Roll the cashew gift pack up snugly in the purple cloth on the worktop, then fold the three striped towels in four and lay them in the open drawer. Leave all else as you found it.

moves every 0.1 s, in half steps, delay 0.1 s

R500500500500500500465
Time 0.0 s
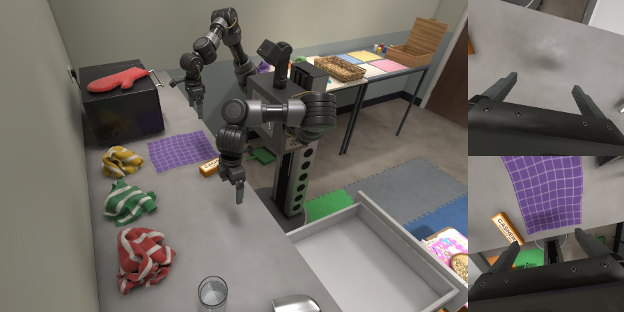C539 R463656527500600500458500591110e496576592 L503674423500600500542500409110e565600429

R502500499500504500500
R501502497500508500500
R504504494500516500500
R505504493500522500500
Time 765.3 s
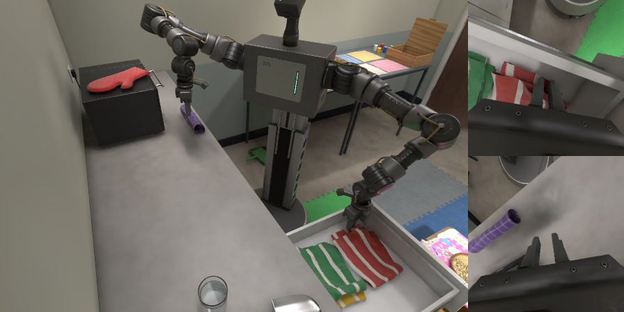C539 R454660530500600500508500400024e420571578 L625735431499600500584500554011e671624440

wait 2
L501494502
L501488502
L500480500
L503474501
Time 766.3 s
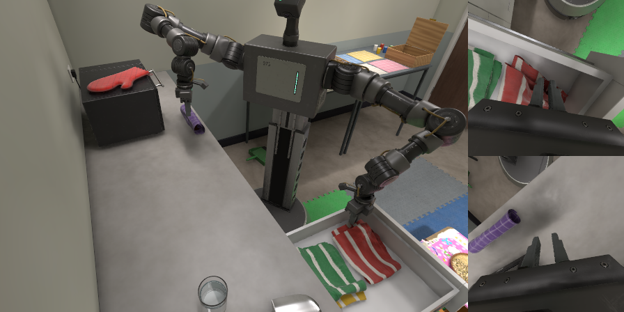C539 R454660530500600500508500400024e420571578 L626726431499600500584501554011e674621441

L503456501
L503456501
L503456501
L504456503
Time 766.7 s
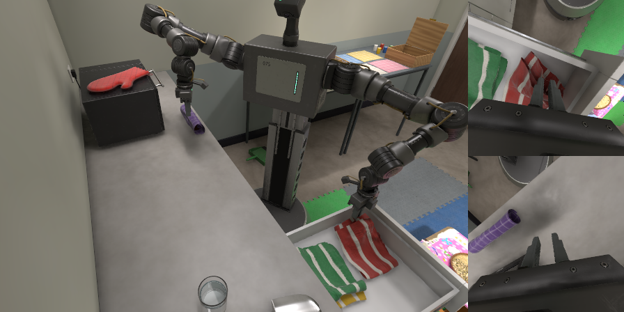C539 R454660530500600500508500400024e420571578 L626719431499600500584500554011e677617443

L504456503
L503458501
L503456501
Re500500500 L503456501e507480505
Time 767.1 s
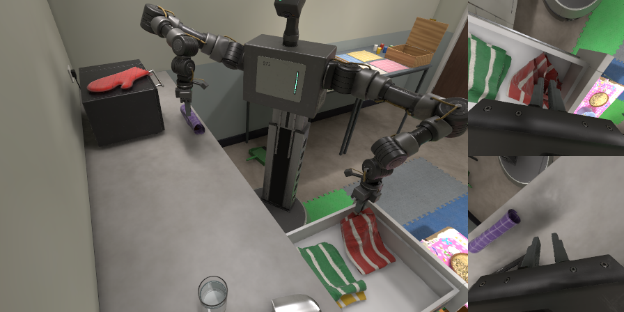C539 R454660530500600500508500400024e420571578 L627709432499600500584500554011e680614446

L500456500
L500456500
L501456502
L500456500
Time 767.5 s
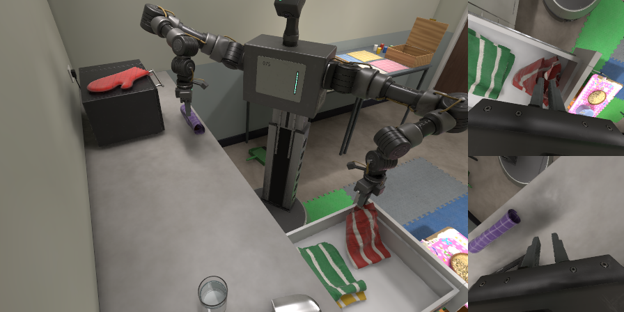C539 R454660530500600500508500400024e420571578 L627700432499600500584500554011e682610447

L500456500499498498500
L500458500
L500456500e506482504
L500456500e504476504
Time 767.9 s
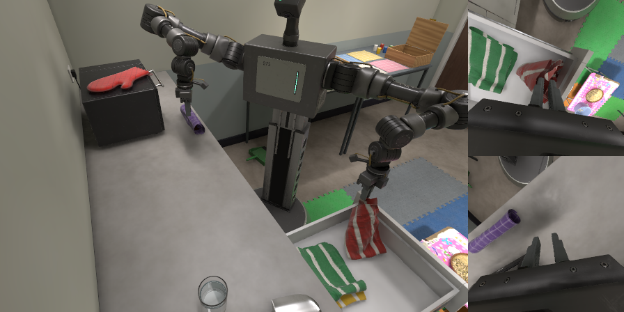C539 R454660530500600500508500400024e420571578 L627691432500600500584500555011e683608448

L500456500e502470504
L500458500e504470504
L500462500500498500500e500470504
L500468500e500472504
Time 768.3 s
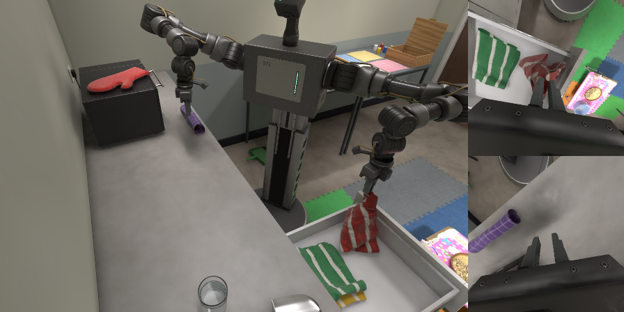C539 R454660530500600500508500400024e420571578 L627682432500600500584500555011e683603449

L500476500e502480504
L500482500e499482503
hold
hold
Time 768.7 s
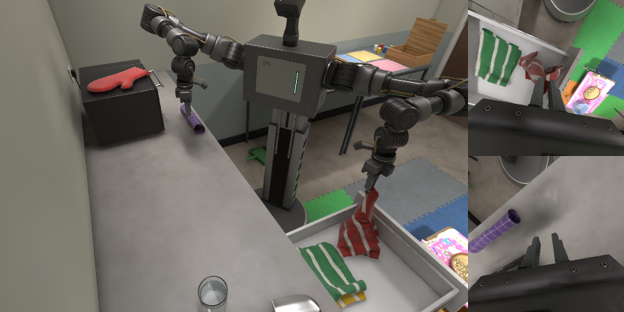C539 R454660530500600500508500400024e420571578 L627678432500600500583500555011e683598450

hold
hold
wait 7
L498492501
L496484502499500503500
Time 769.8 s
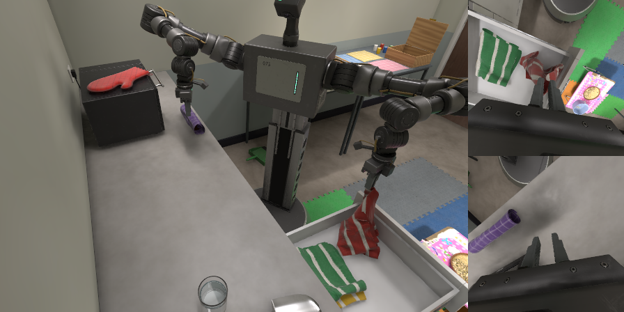C539 R454660530500600500508500400024e420571578 L627678432500600500583500555011e683598450

L491476500497500504500e503486505
L489470501497498504500e503480505
L485460501497498504500e500474504
L485452501496498504500e500470509
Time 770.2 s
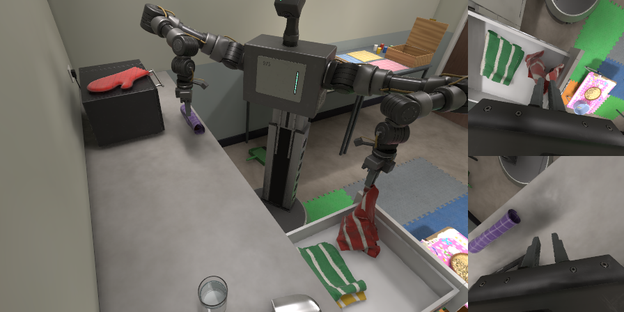C539 R454660530500600500508500400024e420571578 L626673432498600499583503556011e684596451

L483448502496498504500e500468509
L483448502496498506500e501468511
L482448500496498506500e501470511
L482450500496498506500e498470510
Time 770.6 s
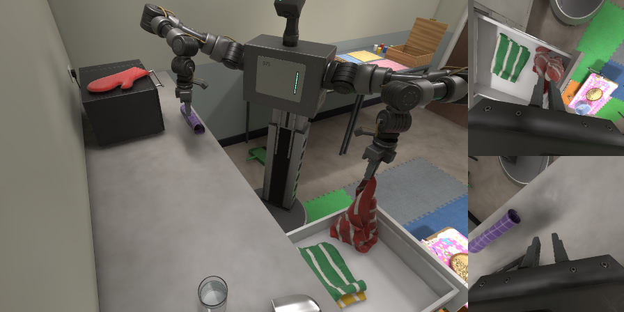C539 R454660530500600500508500400024e420571578 L623664432495600496582507557011e684590453

L483448502496498504500e498470510
L483448502496498504500e501470511
L485448501496500504500e499472512
L485448501496500506500e500472513
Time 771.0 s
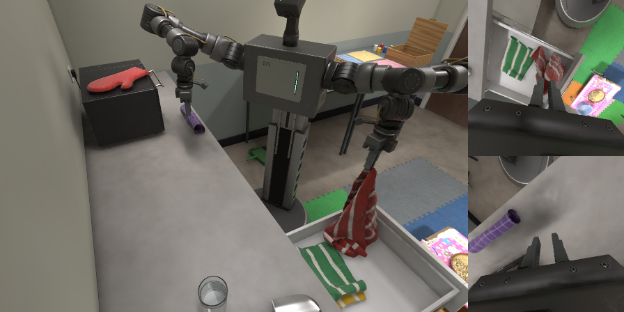C539 R454660530500600500508500400024e420571578 L619653432491599492581512558011e683584455

L485448501496500506500e500472513
L485448501496500504500e497470513
L485450501496500504500e497472513
L485448501496500504500e497472513
